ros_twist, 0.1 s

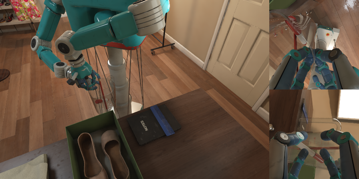R 328 59 107, 1 99 -12, 68 8 73, 34, tips 0 -24 123, 24 0 123, 0 24 123, -24 0 123. L 415 87 165, -2 12 -99, 84 -53 -9, 1, tips 0 7 122, 7 0 123, 0 -7 123, -7 0 123. Camera 824 478 663, -65 -28 -71, -36 93 -3

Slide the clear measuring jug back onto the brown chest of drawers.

right_twist: {linear: {x: -0.004, y: -0.226, z: 0.020}, angular: {x: 0.00, y: 0.00, z: 0.00}}
right_gripper: {position: 0.034}
right_thumb: {thumb_x: 0.000, thumb_y: 0.000, thumb_z: 0.000}
right_index: {index_x: 0.000, index_y: 0.000, index_z: 0.000}
right_middle: {middle_x: 0.000, middle_y: 0.000, middle_z: 0.000}
right_ring: {ring_x: 0.000, ring_y: 0.000, ring_z: 0.000}
left_twist: {linear: {x: -0.144, y: 0.169, z: 0.022}, angular: {x: 0.13, y: 0.02, z: 0.05}}
left_gripper: {position: 0.000}
left_thumb: {thumb_x: 0.000, thumb_y: 0.000, thumb_z: 0.000}
left_index: {index_x: 0.000, index_y: 0.000, index_z: 0.000}
left_middle: {middle_x: 0.000, middle_y: 0.000, middle_z: 0.000}
left_ring: {ring_x: 0.000, ring_y: 0.000, ring_z: 0.000}
